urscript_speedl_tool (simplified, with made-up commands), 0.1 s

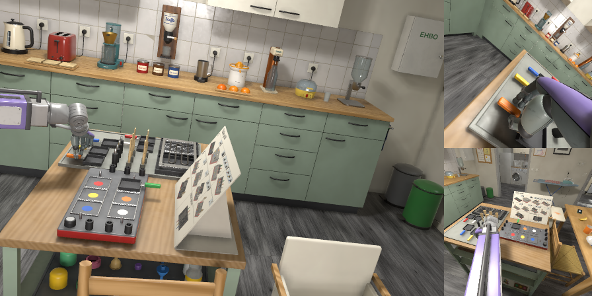R -462 687 1541, 0 100 0, -8 0 100, 24, tips 15 29 121, 24 69 123, 6 68 122, -8 31 78, -18 32 70. Base. Camera 1580, 6 34 94, 99 -17 0

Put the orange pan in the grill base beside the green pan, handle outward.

speedl(in_tool([0.000, -0.001, 0.006, 0.00, 0.00, 0.00]), a=5)
rq_move(187)
set_thumb([0.003, 0.031, -0.010])
set_index([0.000, -0.010, 0.000])
set_middle([0.000, 0.000, 0.000])
set_ring([0.000, 0.000, 0.000])
set_little([0.000, 0.000, 0.000])
set_base([0.000, 0.000, 0.00])
